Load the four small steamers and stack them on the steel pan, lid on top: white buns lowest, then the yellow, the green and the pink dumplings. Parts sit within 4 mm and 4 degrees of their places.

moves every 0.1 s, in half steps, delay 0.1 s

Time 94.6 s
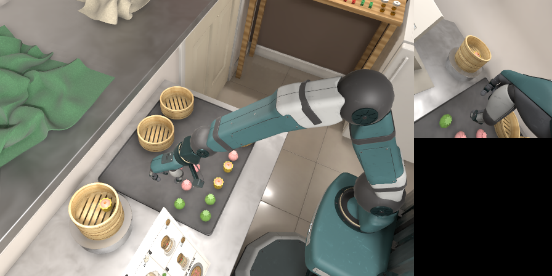C555 R487714363506599509401505509025t515519624i515575625m506543574e577599346

R593546536524480503500
R591548537523482501500
R591550537523484499500
R588550536522486500500
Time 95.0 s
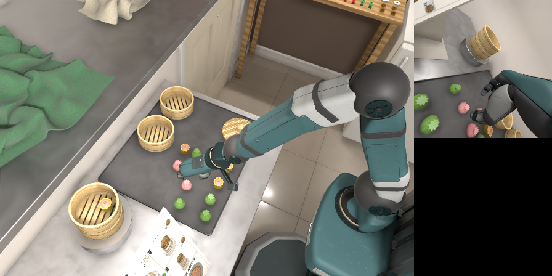C555 R506724370501596526400503495025t515519624i515575625m506543574e581598348

R580548532516494499500
R568544528509502499500
R548538523504504499500
R531532517503504501500
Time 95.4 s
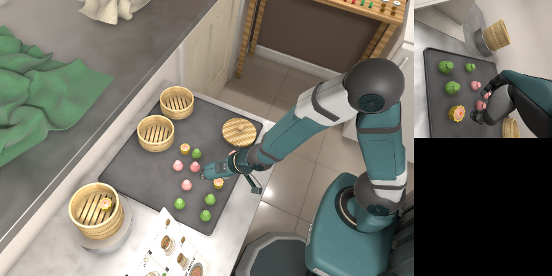C555 R522733376500593536400503492025t515519624i515575625m506543574e578600352

R517518510
hold
R501500502
hold
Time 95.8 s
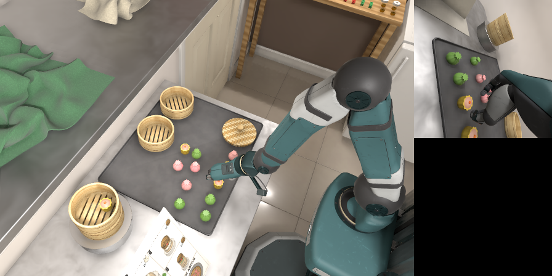C555 R525737378501593537400503494025t515519624i515575625m506543574e576601354

R498504501
R500524500499500498500
R500544500
R498550501
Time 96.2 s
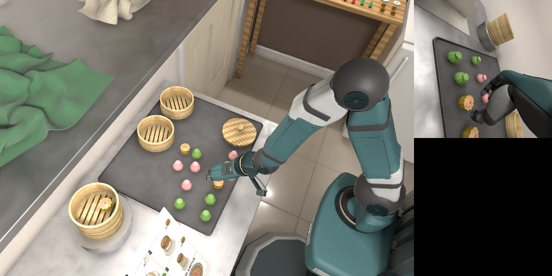C555 R525740378502593536400504494025t515519624i515575625m506543574e572604356

R498540501
R502522499
hold
R500500500
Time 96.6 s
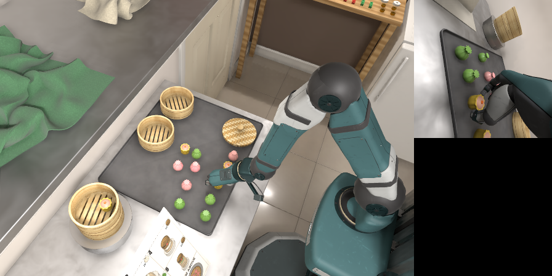C555 R524747378502593536400504494025t515519624i515575625m506543574e567609358

hold
Rt500504500i500496500
hold
Ri500496500
Rt500503500i500496500
Rt500503500i500496500
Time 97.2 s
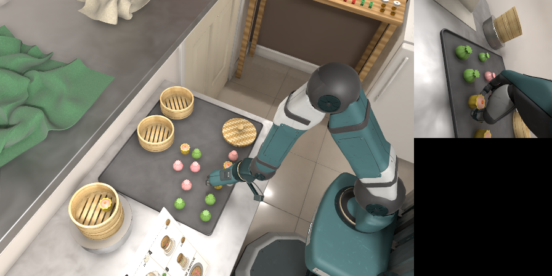C555 R524747378502593537400504494019t515523624i516570625m506543574e567609358

Ri500496500
Rt500501500i500498499
Rt500505499i500494498m500500498
Rt501509498i501490497m500500497
Ri501491498
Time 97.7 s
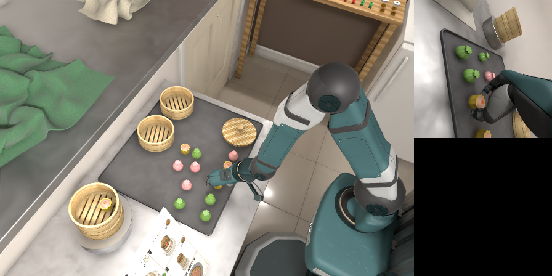C555 R524747378502593537400504494017t515524624i515569625m506543573e567609358

R500498500t501510498m500500497
R500486500m500500497
R497472499m500500497
R483454500t500509498i501491498m500500497
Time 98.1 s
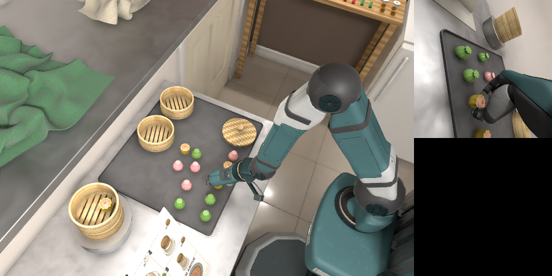C555 R524745378502593536400504494016t515525624i516569625m506543569e569606357

R462442502500498500500
R437436500500494500500m500500497
R416438495500490500500
R406440490500490500500m500500497
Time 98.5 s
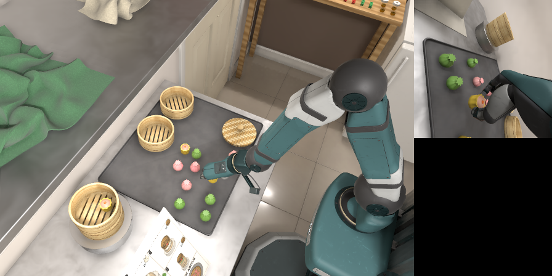C555 R515733378500593536401504491016t515525624i515569625m506544566e576601352

R402444485500490500500
R401446480500488500500
R399448477500488500500m500501499
R400450474498490501500
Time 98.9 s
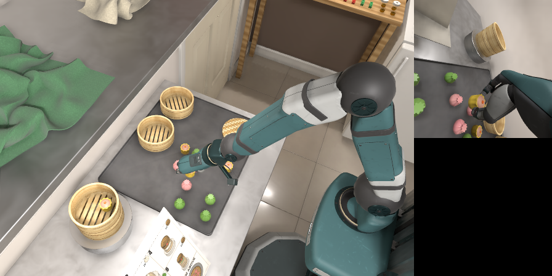C555 R494721375498593536402505482016t515525624i515569625m506544564e575601349

R401452469498490501500
R401454466501488502500
R402456463501488502500
R402456460499490503500
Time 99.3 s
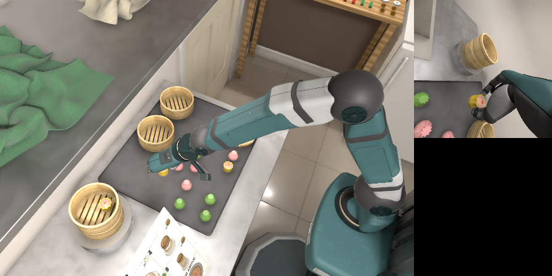C555 R473711369495593536403505475017t515525624i515569625m506544563e568605346

R403456458498490501500
R403460455500490500500
R403464450501490502500
R403470448499490503500
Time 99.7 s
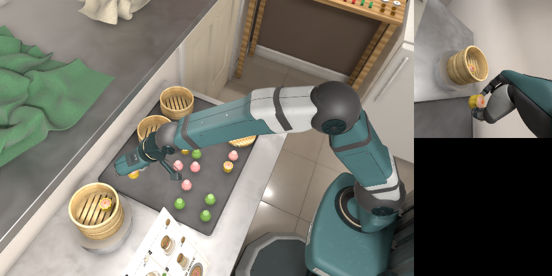C555 R453703361493593535405505468017t515525624i515569625m506544563e559612344

R407476443499490503500
R418494445501490502500
R432512450501490502500
R455528466
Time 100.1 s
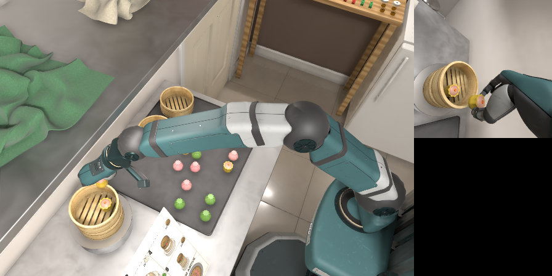C555 R434700350490593535408505461017t515525624i515569625m506544563e548624340

R478534481
R494524492
hold
hold
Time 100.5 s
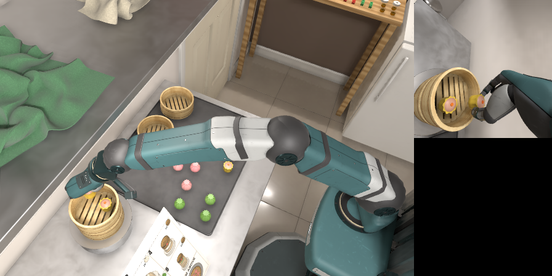C555 R430705346489593534409504459017t515525624i515569625m506544563e545628340

R500500500500500500500
hold
hold
R503524501
R503548501
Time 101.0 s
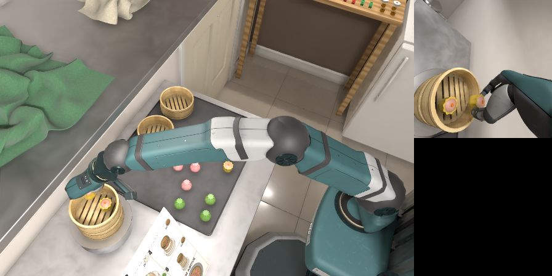C555 R430707346489593534409504459017t515525624i515569625m506544563e545629340

R500556500
R500546500
R502532499
R503520501501498502500
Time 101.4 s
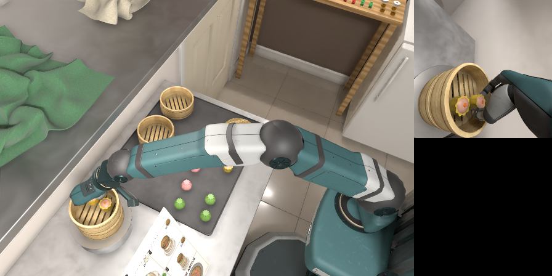C555 R430717346489593534409504459017t515525624i515569625m506544563e543632340

R500510500
R500504500500500500500
hold
hold
Rt500504499i500495499
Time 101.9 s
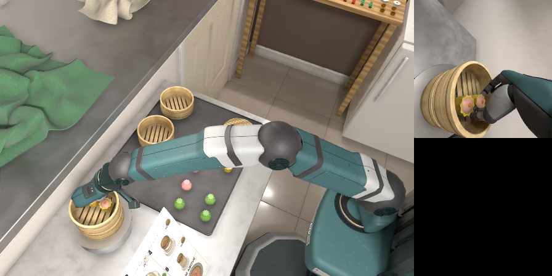C555 R430718346488593535409504459017t515525624i515569625m506544563e542633340

Rt501500500i500499500
Rt500498500i500502500
Rt500498500i500503500
hold
hold
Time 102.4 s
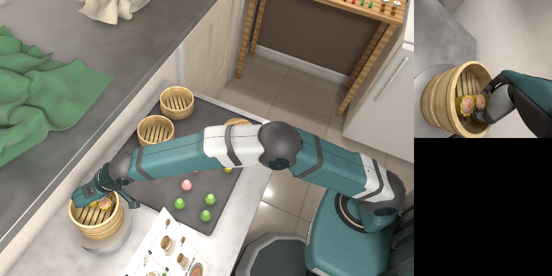C555 R430718346488593535409504459021t515522624i515571625m506544563e542633340

R500492500t500499500i500501500m500499504
R500478500t500498500i500501500m500499507
R500456500i500501500m500498507
R501434502i500501500m500500506
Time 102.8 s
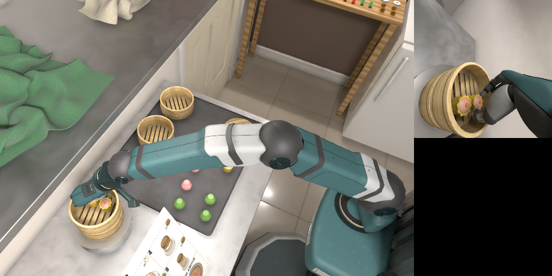C555 R430713346488593535409504459022t515521624i515572625m506543569e543631340

R516432516497506499500m500500505
R541448542491516501500t500499501
R557474558488526504500
R556494561483530504500
